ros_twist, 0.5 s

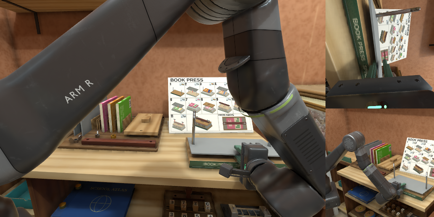R 603 -284 854, 87 46 -14, 13 7 99, 18. Base. Camera 73 -326 1118, 83 51 -24, 52 -85 0

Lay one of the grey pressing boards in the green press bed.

twist: {linear: {x: -0.061, y: -0.031, z: 0.012}, angular: {x: -0.01, y: 0.01, z: 0.00}}
gripper: {position: 0.017}
cmd_vel: {linear: {x: 0.000, y: 0.000}, angular: {z: 0.000}}
